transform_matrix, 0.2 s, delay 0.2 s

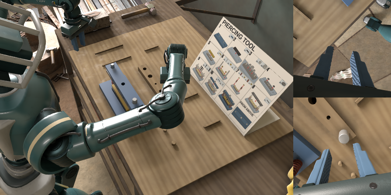R 550 -196 138, 0 0 -100, 71 -70 0, 39. L 393 201 230, 0 0 -100, -97 -25 0, 31. Base. Camera -82 -723 1065, 44 48 -76, 73 -68 -1
right matrix: 0.700 0.714 -0.001 0.550 0.714 -0.700 0.001 -0.196 0.000 -0.001 -1.000 0.138; gripper: 0.039
left matrix: 0.245 -0.969 0.001 0.393 -0.969 -0.245 -0.002 0.201 0.002 0.000 -1.000 0.230; gripper: 0.031
base: 0.000 0.000 0.000

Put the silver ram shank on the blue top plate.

right matrix: 0.723 0.691 0.001 0.553 0.691 -0.723 -0.004 -0.200 -0.002 0.004 -1.000 0.110
left matrix: 0.245 -0.969 0.000 0.392 -0.969 -0.245 -0.002 0.201 0.002 0.001 -1.000 0.230
